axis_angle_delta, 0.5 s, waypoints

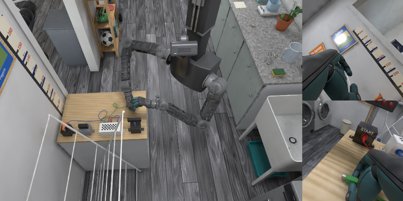R 404 -232 -3, -17 17 -97, 72 69 0, 3, tips 17 32 107, 18 58 108, 7 43 74, -10 40 66. L 498 -138 265, 64 -62 -45, -32 32 -89, 11, tips 18 -28 106, 17 -66 108, 6 -43 74, -10 -40 66. Base. Camera 975 535 1524, -39 -39 -83, -68 73 -2

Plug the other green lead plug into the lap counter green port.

right position: 0.9 0.2 0.2; rotation: -0.01 0.00 -1.00 29.0; gripper: 0.0; thumb: 0.1 0.7 -0.4; index: 0.1 -0.7 -0.4; middle: 0.0 0.0 -0.3; ring: 0.0 0.0 -0.3
left position: 0.5 0.7 0.6; rotation: -0.17 -0.28 0.94 0.8; gripper: 1.2; thumb: 0.0 0.0 0.0; index: 0.0 -0.1 0.0; middle: 0.0 -0.1 -0.1; ring: 0.0 0.0 0.0
base: 0.0 0.0 0.0
